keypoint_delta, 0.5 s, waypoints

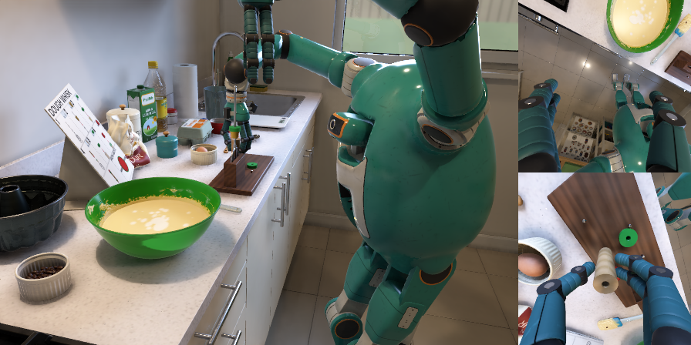R -63 419 1246, -1 100 0, 75 1 -66, 27, tips 0 -22 146, 12 22 147, -12 22 147. L -6 97 706, 0 100 -1, -15 1 99, 126, tips 0 75 145, 12 -74 147, -12 -74 147. Base. Camera 497, 1 37 93, 100 -2 0

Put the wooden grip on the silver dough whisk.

R500519500507499494493499507t500506498i500496500m500496499 L500500500
